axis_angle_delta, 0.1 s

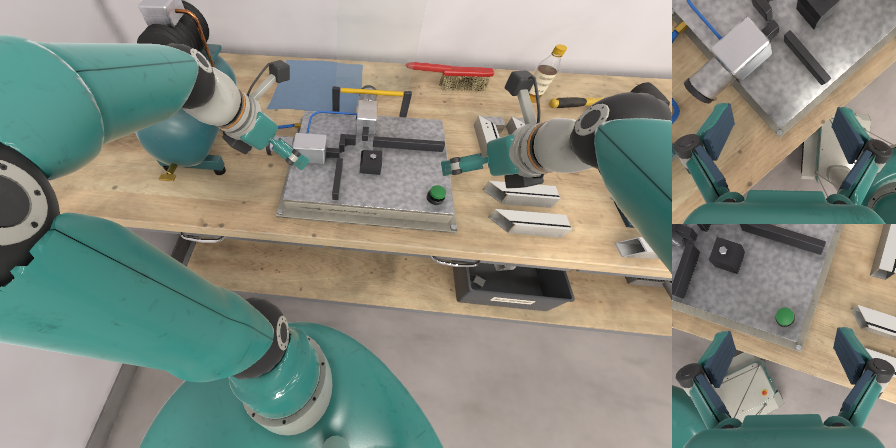R 519 185 1113, 25 55 -80, 91 -42 0, 96. L 299 444 1086, 54 1 -84, 3 -100 0, 96. Camera 104 54 1494, 33 41 -85, 78 -63 0

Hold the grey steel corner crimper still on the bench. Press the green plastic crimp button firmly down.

done
